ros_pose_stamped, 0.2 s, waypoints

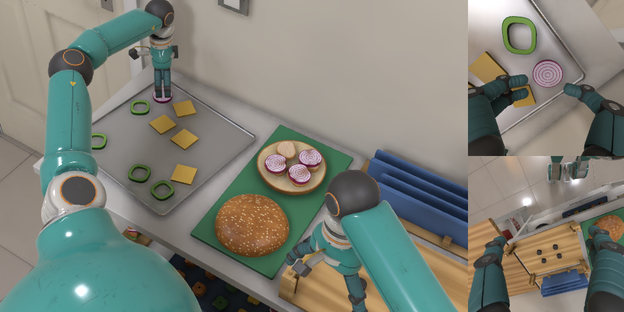R 323 -184 283, 0 0 -100, 0 100 0, 126, tips 0 -75 146, 12 74 147, -12 74 147. L 533 600 43, 0 0 -100, 57 82 0, 51, tips 0 34 131, 12 -33 132, -12 -33 132. Base. Camera -149 -472 1168, 44 50 -74, 78 -63 4
right_pose: {position: {x: 0.3230, y: -0.1838, z: 0.2827}, orientation: {x: 0.000, y: -1.000, z: -0.001, w: 0.000}}
right_gripper: {position: 0.1261}
right_thumb: {thumb_x: 0.0000, thumb_y: -0.0749, thumb_z: 0.1456}
right_index: {index_x: 0.0115, index_y: 0.0736, index_z: 0.1467}
right_middle: {middle_x: -0.0115, middle_y: 0.0736, middle_z: 0.1467}
left_pose: {position: {x: 0.5330, y: 0.6003, z: 0.0429}, orientation: {x: -0.300, y: -0.954, z: 0.001, w: 0.000}}
left_gripper: {position: 0.0506}
left_thumb: {thumb_x: 0.0000, thumb_y: 0.0344, thumb_z: 0.1313}
left_index: {index_x: 0.0115, index_y: -0.0331, index_z: 0.1322}
left_middle: {middle_x: -0.0115, middle_y: -0.0334, middle_z: 0.1322}
base: {forward: 0.0000, left: 0.0000, turn_left: 0.000}

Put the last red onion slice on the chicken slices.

right_pose: {position: {x: 0.3230, y: -0.1838, z: 0.2826}, orientation: {x: 0.000, y: -1.000, z: -0.001, w: 0.000}}
left_pose: {position: {x: 0.5333, y: 0.6031, z: 0.0309}, orientation: {x: -0.301, y: -0.954, z: 0.001, w: 0.001}}
left_gripper: {position: 0.0571}
left_thumb: {thumb_x: 0.0000, thumb_y: 0.0375, thumb_z: 0.1363}
left_index: {index_x: 0.0115, index_y: -0.0371, index_z: 0.1372}
left_middle: {middle_x: -0.0115, middle_y: -0.0374, middle_z: 0.1372}
